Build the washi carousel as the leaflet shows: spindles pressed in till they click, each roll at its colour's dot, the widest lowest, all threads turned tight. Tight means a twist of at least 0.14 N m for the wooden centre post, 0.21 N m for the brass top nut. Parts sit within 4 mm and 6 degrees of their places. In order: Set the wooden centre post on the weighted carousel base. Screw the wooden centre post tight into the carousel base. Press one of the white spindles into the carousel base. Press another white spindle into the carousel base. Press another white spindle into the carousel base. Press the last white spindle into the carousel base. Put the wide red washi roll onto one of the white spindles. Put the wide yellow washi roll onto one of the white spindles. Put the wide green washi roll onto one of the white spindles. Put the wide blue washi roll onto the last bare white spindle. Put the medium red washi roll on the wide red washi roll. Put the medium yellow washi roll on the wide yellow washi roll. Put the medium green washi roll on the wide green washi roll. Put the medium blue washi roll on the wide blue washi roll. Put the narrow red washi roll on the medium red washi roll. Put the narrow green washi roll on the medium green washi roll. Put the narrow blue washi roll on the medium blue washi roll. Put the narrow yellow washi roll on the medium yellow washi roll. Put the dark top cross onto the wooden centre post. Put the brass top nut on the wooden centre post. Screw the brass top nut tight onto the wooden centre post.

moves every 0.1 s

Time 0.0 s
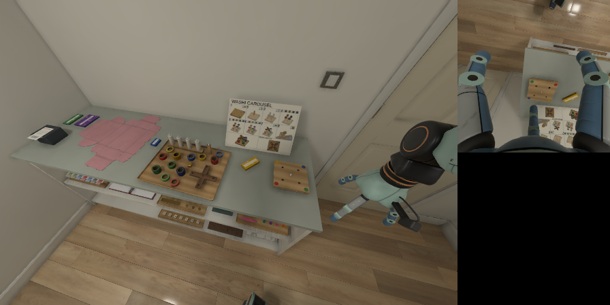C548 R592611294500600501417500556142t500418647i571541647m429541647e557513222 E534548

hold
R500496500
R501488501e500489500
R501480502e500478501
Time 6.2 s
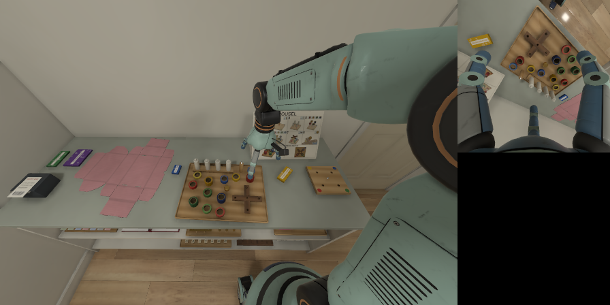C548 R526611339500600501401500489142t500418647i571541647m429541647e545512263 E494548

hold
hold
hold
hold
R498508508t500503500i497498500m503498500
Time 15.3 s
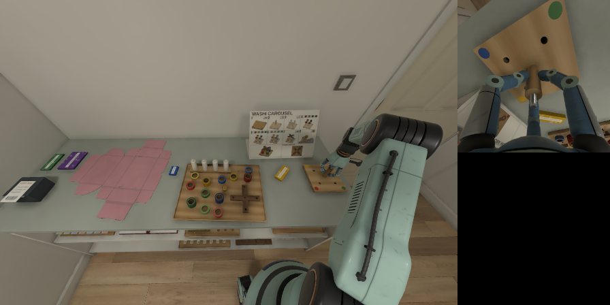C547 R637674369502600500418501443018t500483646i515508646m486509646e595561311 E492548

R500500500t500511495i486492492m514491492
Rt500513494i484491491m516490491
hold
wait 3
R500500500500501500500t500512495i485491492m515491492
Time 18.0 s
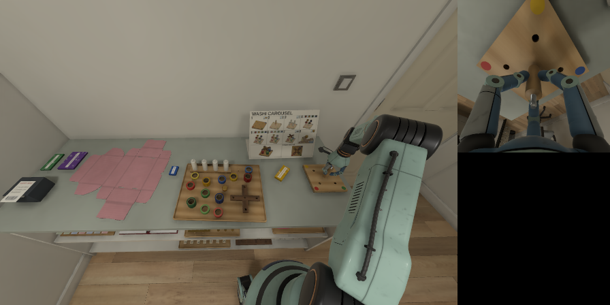C548 R637674369500600500597500523018t500483646i514508646m486509647e595562311 E492548

R500500500500552500500
R500500500500552500500
R500500500500552500500
R500500500500554500500
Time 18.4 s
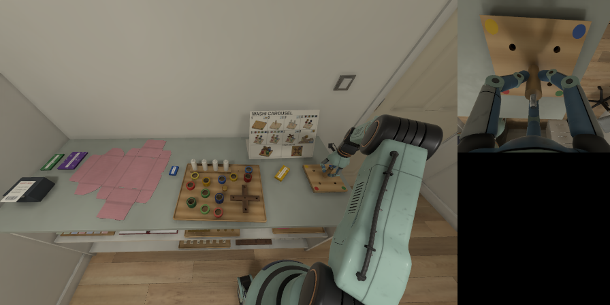C548 R637674369499600500585501447018t500483646i514508646m486509647e595562311 E492548

R500500500500553499500
R500500500500552499500
R500500500500553500500
R500500500500553500500
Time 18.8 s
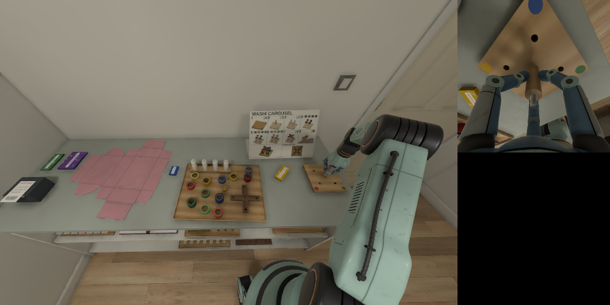C548 R637674369500600501520501402018t500483646i514508646m486509647e595562311 E492548

R500500500500553500500
R500500500500548500500
R500500500500531500500
hold
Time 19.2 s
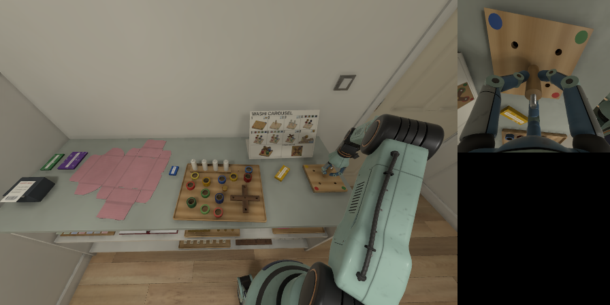C548 R637674369500600501464501407018t500483646i514508646m486509647e595562311 E492548

Rt500512495i484492491m515489491
Rt500510496i487493493m513491493
Rt500508497i490495495m510493495
R500500500500498500500t500503499i496498499m504498499
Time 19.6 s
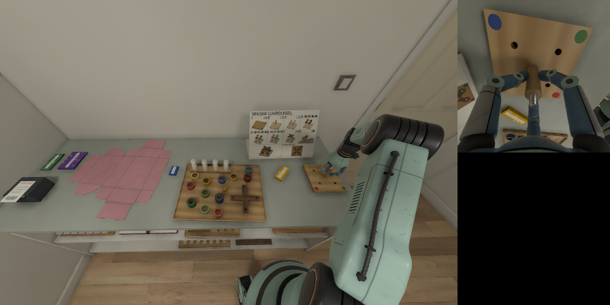C547 R637674369500600501465501406018t500482647i515508646m485508647e595562311 E492548

R501501501500494500500t500499500i501500500m499501500
R500501501500489500500t500497500i503501500m498502500
R500501500500483500500t500495499i504502499m496502499
R500500500500469500500t500494499i506503499m495503499
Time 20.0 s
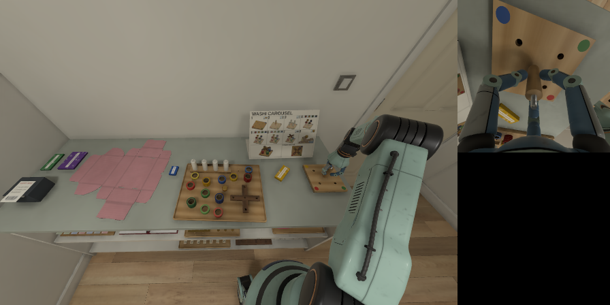C548 R637674369500600501487501401026t500479646i518510646m482510647e595562311 E492548

R500500500500456500500t500497500m496502500
R500500500500450500500i503501500m498501500
R500500500500448500500t500500501
R500500500500447500500
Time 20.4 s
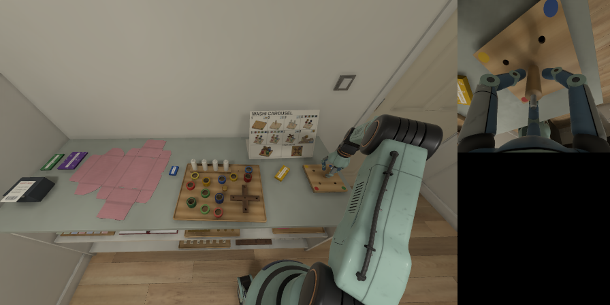C548 R637674369500600500559500419032t500476647i521512646m479512647e595562311 E492548

R500500500500448500500
R500500500500448500500i499500501
R500500500500448500500
R500500500500447500500
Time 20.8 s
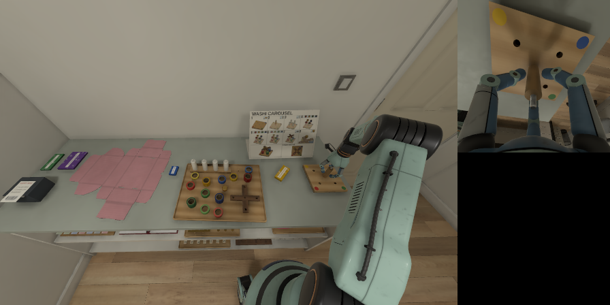C548 R637674369500600500599500485032t500476647i521512647m479512647e595562311 E492548

R500500500500448500500
R500500500500448501500
R500500500500448501500
R500500500500449500500
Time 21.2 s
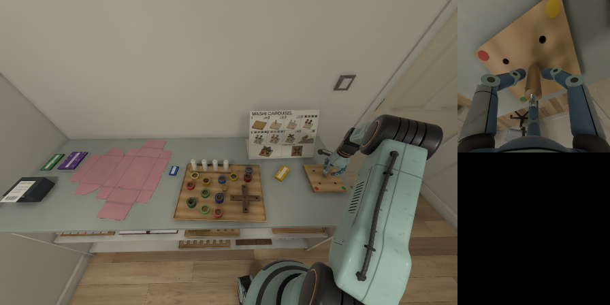C548 R637674369500600500585500553032t500476647i521512647m479512647e595562311 E492548

R500500500500449500500
R500500500500447500500
R500500500500448500500
R500500500500448500500
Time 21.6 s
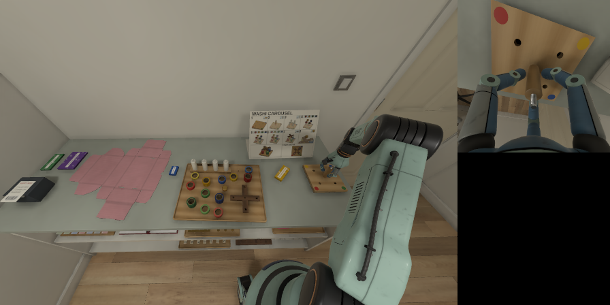C548 R637674369500600501513499599032t500476647i521512647m479512647e595562311 E492548

R500500500500448500500
R500500500500448500500
R500500500500448500500
R500500500500448500500
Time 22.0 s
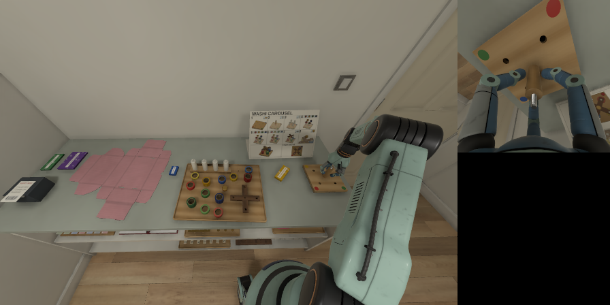C548 R637674369500600501438499579032t500476647i521512647m479512647e595562311 E492548

R500500500500448500500
R500500500500449500500
R500500500500448499500
R500500500500448499500
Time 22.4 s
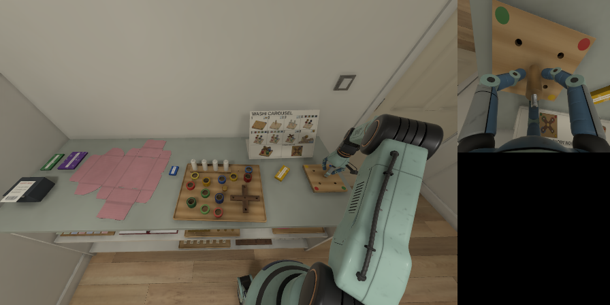C548 R637674369501600501401501511032t500476647i521512647m479512647e595562311 E492548

R500500500500448500500
R500500500500448500500
R500500500500451500500
R500500500500470500500
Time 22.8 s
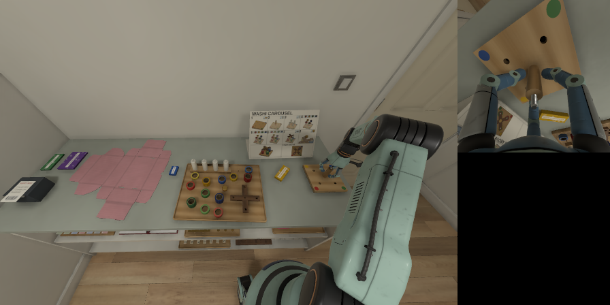C548 R637674369500600501418501442032t500476647i521512647m479512647e595562311 E492548

R500500500500490500500
hold
hold
R500500499500503500500t500506500i495497500m504498500
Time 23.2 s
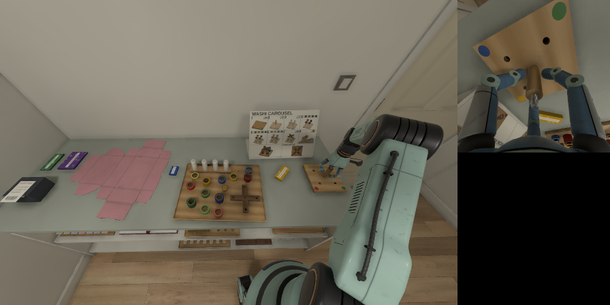C548 R637674369500600501420501440032t500476647i521512647m479512647e595562311 E492548

R500500499500506500500
R500500500500509500500t500506500i495497500m504498500
R500500500500513500500t500506500i494497500m504497500
R500500500500529500500t500500499i497498499m504497500
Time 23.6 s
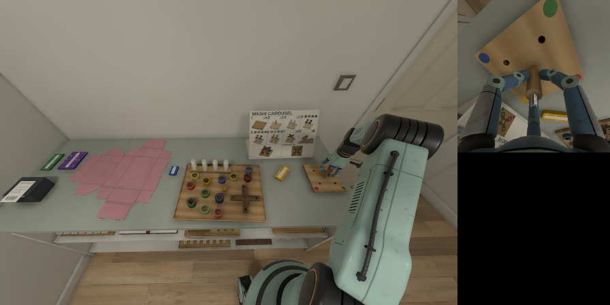C548 R637674369500600501410501456021t500482648i516509648m483510647e595562311 E492548

R500500500500545500500t500504498i495497497m503498498
R499501500500551500500t500509495i487494493m511494494
R500500500500553500500t500515493i481491489m517490489
R500500500500552500500t500516492i480491488m518489489
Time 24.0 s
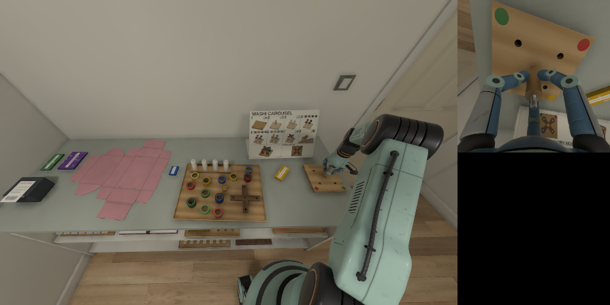C548 R637674369501600501405500532018t500484646i515507646m485510646e595562311 E492548

R500499501500552500500
R500499501500553500500m517488490
R500499501500553500500
R500499501500552500500
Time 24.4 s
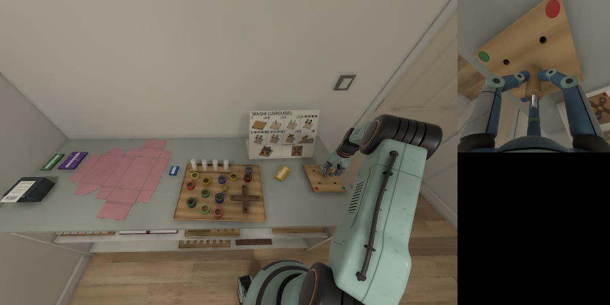C548 R637674369500600500457500590018t500484646i515507646m485510646e595562311 E492548

R501499501501553500500
R501499500501552500500
R501499500500553500500
R501499500500553500500
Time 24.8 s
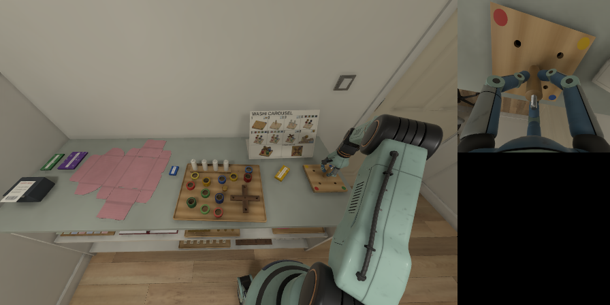C548 R637674369500600500535500594018t500484646i515507646m485510646e595562311 E492548

R501499500500553500500
R501499500500552500500
R501499500500552500500
R501499500500553499500
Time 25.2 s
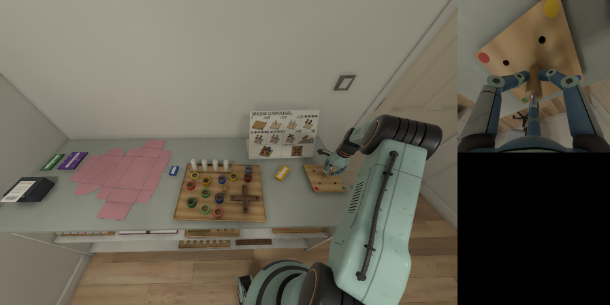C548 R637674369500600500591500540018t500484646i515507646m485509646e595562311 E492548

R501499500500553499500
R501499499500552500500i480492489m516487489
R501499499500552500500
R501499499500552500500
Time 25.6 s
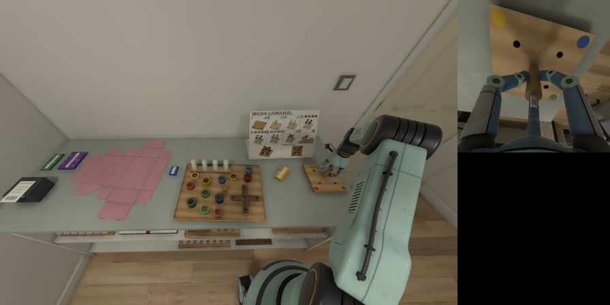C548 R637674369500600500593500463018t500484646i514508646m485509646e595562311 E492548

R500499499500554500500
R500499499500553499500
R500499499500552499500
R500499499500552500500
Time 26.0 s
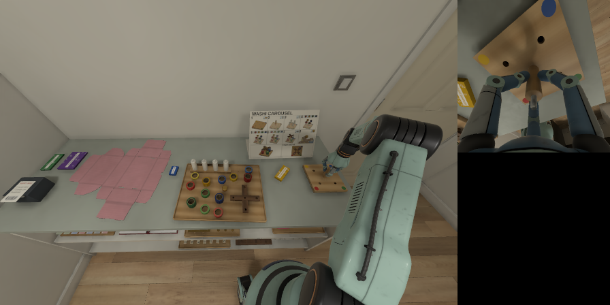C548 R637674369500600501547500412018t500484646i514508646m485509646e595562311 E492548

R500499499500553500500
R500499499500552500500
R499499499500550500500
R499499499500531500500
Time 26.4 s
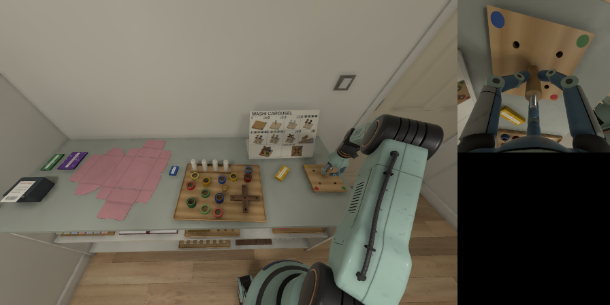C548 R637674369500600501466501406018t500484646i514508646m485509646e595562311 E492548

hold
hold
hold
Rt500507497i490496495m509494495
R499499500500497500500t500499500i499500500m501500500
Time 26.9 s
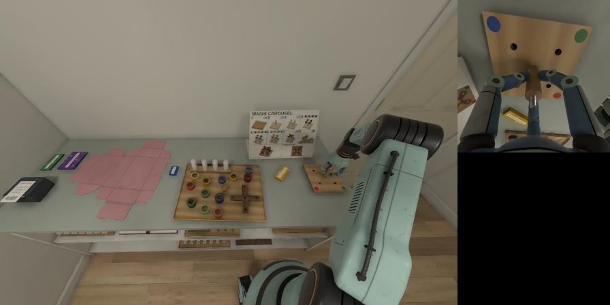C548 R637674369500600501462501407018t500483646i514508646m484509646e595562311 E492548

R499499500500495500500t500498500i502501500m498501500
R499499500500493500500t500496500i503502500m497502500
R500500500499489500500t500494500i506504500m494503500
R500500500499483500500t500494500i506504500m495503500
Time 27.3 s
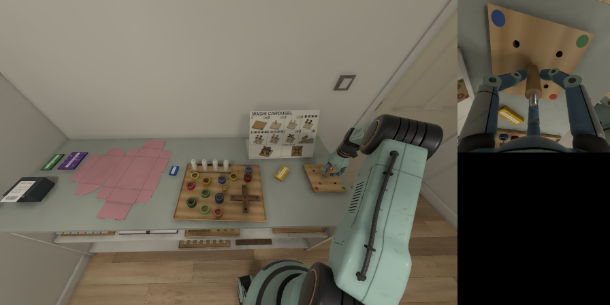C548 R637674369500600500476500403029t500478647i519511647m480511646e595562311 E492548

R500500500500468500500i504503500m497502500
R500500500500455500500
R500500500500450500500
R500500500500449500500
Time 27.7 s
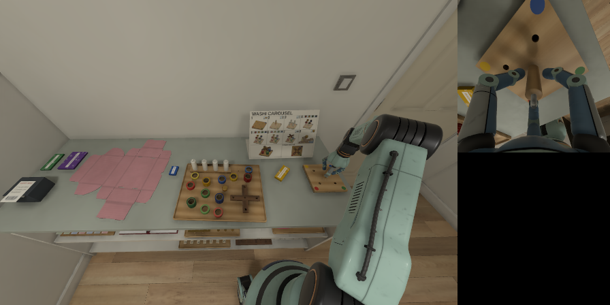C548 R637674369501600500541500409035t500475647i522513647m478512646e595562311 E492548

R500500500500448500500
R500500500500447501500
R500500500500448501500
R501500500500448500500
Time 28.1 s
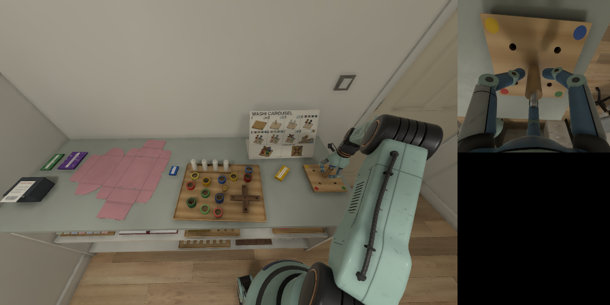C548 R637674369500600501594500466035t500475647i522513647m478512646e595562311 E492548

R500500500500449500500
R500500500500448500500
R500500500500447500500
R500500500500448500500
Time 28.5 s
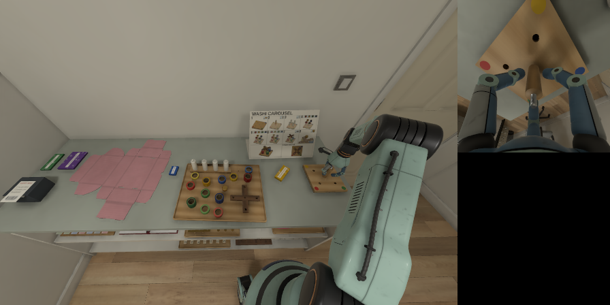C548 R637674369500600501590499543035t500475647i522513647m478512646e595562311 E492548

R500500500500447500500
R500500500500447500500
R500500500500448500500
R500500500500448500500
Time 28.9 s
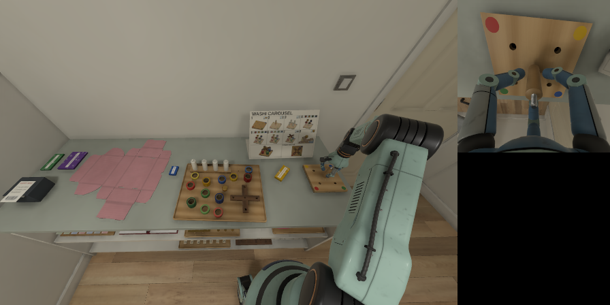C548 R637674369500600501541499591035t500475647i522513647m478512646e595562311 E492548

R500500500500448500500
R500500500500448500500
R500500500499448500500
R500500500499448500500
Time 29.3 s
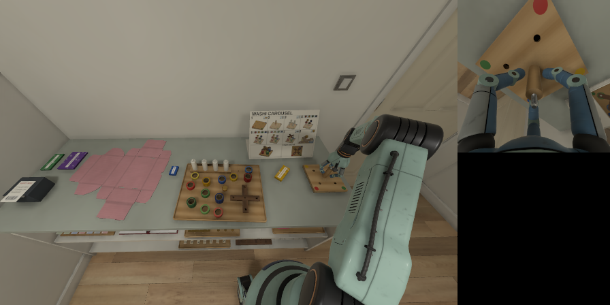C548 R637674369500600500455500589035t500475647i522513647m478512646e595562311 E492548

R500500500500447500500
R500500500500448500500
R500500500500449500500
R500500500500447500500
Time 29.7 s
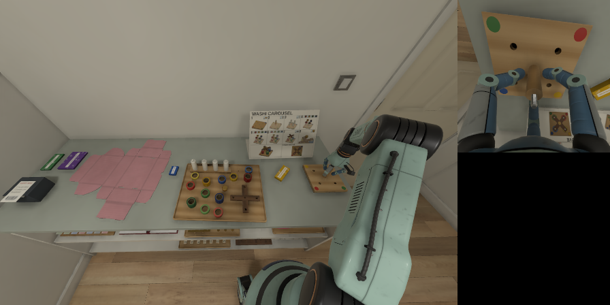C548 R637674369500600500405500531035t500475647i522513647m478512646e595562311 E492548

R500500500500448500500
R500500500500447500500
R500500500500448500500
R500500500500451500500
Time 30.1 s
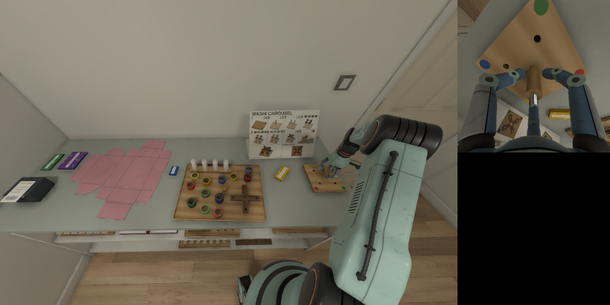C548 R637674369500600500411500454035t500475647i522513647m478512646e595562311 E492548

R500500500500469500500
hold
R500500500500499500500
hold
Rt500505500i496497500m504498500
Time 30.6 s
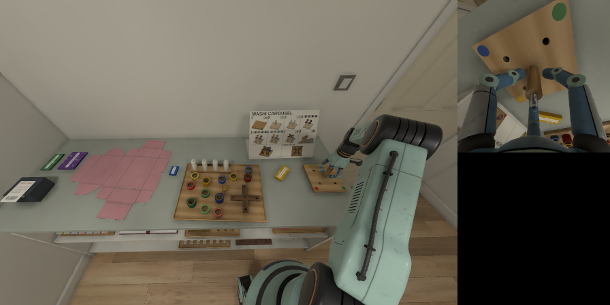C548 R637674369500600500421500439035t500475647i522513647m478512646e595562311 E492548

R500500500501503500500
R499500500501506500500t500505500i495497500m504498500
R500500500500509500500t500505500i495497500m504498500
R500500500500514500500t500505500i495497500m504498500
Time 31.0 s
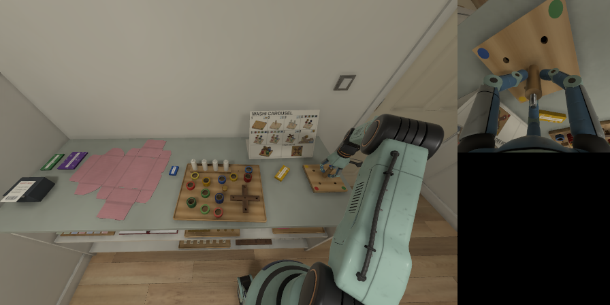C547 R637674369500600501416501445024t500481647i517510647m482510646e595562311 E492548

R500500500500529500500t500505500i495497500m504498500
R500500500500544500500t500501500i498499499m501499500
R500501500500550500500t500507497i491495495m507495496
R500501500500552500500t500512493i484491490m514491491
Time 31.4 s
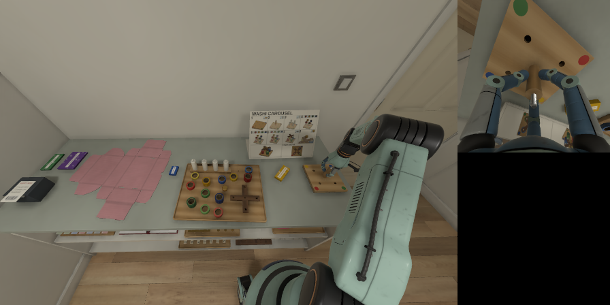C548 R637674369500600501400501491021t500482648i516509648m484510647e595562311 E492548

R500500500500553500500t500516491i479489487m518488488
R500500500500554500500t500515492i480490488m517489489
R500499500500552500500m517489490
R500499500500553500500
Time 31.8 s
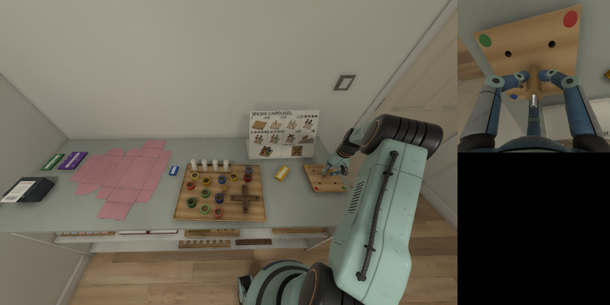C548 R637674369501600501431500573018t500484646i515508646m485509646e595562311 E492548

R500499500500552500500
R500499500500553500500
R500499500501553500500
R500499500501553500500
